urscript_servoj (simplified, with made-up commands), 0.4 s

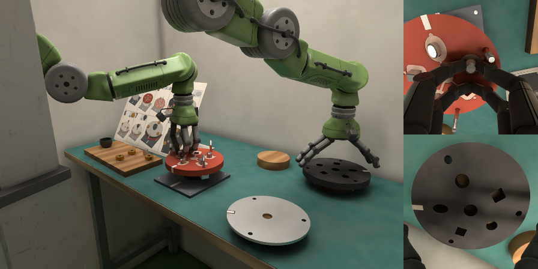R joints 28 30 30 16 153 90 8, 551 -453 57, 0 0 -100, -46 89 0, 126, tips 19 -101 127, 18 102 129, -18 102 129, -18 -101 130. L joints -36 -8 33 75 43 -124 -34, 394 -33 82, 0 0 -100, 41 91 0, 11, tips 18 13 146, 18 -14 146, -18 -6 143, -18 6 143. Torso joints 815. Base. Camera -304 -528 406, 81 50 -30, 52 -85 -2
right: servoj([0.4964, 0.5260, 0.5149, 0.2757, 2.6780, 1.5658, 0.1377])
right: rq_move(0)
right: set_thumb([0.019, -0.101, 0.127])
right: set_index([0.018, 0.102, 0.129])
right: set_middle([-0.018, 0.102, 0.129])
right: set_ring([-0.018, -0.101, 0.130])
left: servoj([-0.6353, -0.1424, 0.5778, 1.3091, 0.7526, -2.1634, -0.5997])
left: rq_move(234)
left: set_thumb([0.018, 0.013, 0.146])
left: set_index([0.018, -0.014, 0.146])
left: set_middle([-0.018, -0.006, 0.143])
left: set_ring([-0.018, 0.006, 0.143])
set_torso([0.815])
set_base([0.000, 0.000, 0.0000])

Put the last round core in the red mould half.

right: set_thumb([0.019, -0.100, 0.127])
right: set_ring([-0.018, -0.102, 0.129])
left: servoj([-0.6349, -0.1430, 0.5762, 1.3098, 0.7514, -2.1595, -0.6015])
left: rq_move(231)
left: set_thumb([0.018, 0.014, 0.146])
left: set_index([0.018, -0.015, 0.146])
left: set_middle([-0.018, -0.007, 0.143])
left: set_ring([-0.018, 0.007, 0.143])
set_base([0.000, 0.000, 0.0001])
